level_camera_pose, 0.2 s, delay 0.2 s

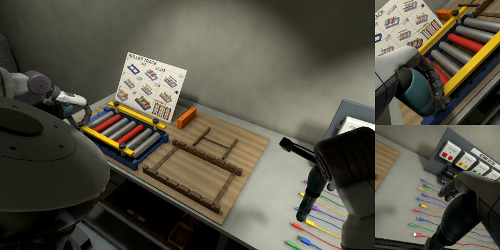R 342 475 376, 0 100 0, 72 0 70, 119, tips 21 -14 152, 30 130 154, 6 130 155. L -452 669 900, 0 100 0, -76 0 -65, 19, tips 23 -37 152, 30 -76 153, 6 -77 155. Base. Camera 795, 3 59 81, 100 -6 0
R585619344500600500572500570119t500500500i500500500m500500500 L387667475500600500424500435019t500500500i500500500m500500500 B500500500

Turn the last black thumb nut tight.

L387667475500600500401500488003t501475492i499513496m500511495
